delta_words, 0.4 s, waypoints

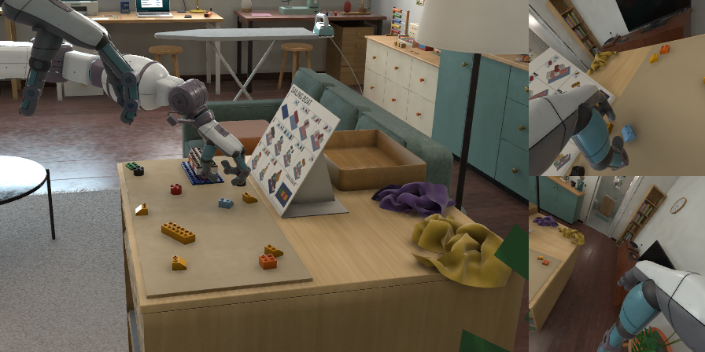R -258 251 953, -1 100 0, 100 1 -1, 119, tips 21 -14 152, 30 130 154, 6 130 155. L -92 664 1743, 0 100 1, -94 -1 34, 23, tips 25 -28 133, 25 -88 135, 9 -54 93. Base. Camera 736, 1 35 94, 100 -2 0

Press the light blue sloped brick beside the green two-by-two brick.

R left 1t500500500 L right 1 down 4 near 4 cw 1 close 1t500500500i500500499m500500500 B500500500
